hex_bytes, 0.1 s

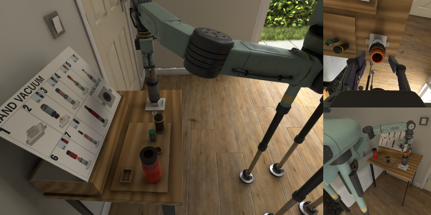R -82 396 703, 0 100 -1, -6 1 100, 60. Base. Camera 618, -5 67 74, 100 8 0

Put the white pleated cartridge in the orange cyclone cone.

80A7537A87FF7FF7D6989800800800
